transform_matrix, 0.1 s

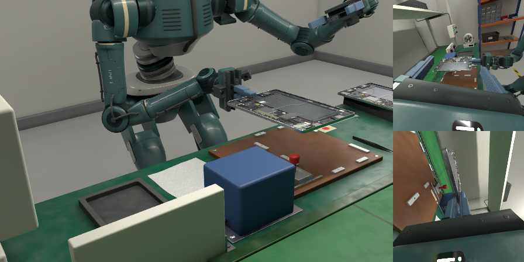R 476 -45 141, 100 -7 2, -2 1 100, 7. L 478 235 308, 21 -97 -9, -90 -16 -41, 110. Camera 1320 -754 514, -78 50 -39, 55 83 -4
right matrix: 0.067 -0.021 0.997 0.476 0.998 0.010 -0.067 -0.045 -0.008 1.000 0.022 0.141; gripper: 0.007
left matrix: -0.388 -0.897 0.211 0.478 -0.166 -0.157 -0.973 0.235 0.906 -0.413 -0.088 0.308; gripper: 0.110

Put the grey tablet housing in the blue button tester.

right matrix: 0.066 -0.009 0.998 0.461 0.998 0.021 -0.065 -0.005 -0.021 1.000 0.010 0.122; gripper: 0.000
left matrix: -0.389 -0.897 0.211 0.477 -0.166 -0.157 -0.974 0.235 0.906 -0.413 -0.087 0.308
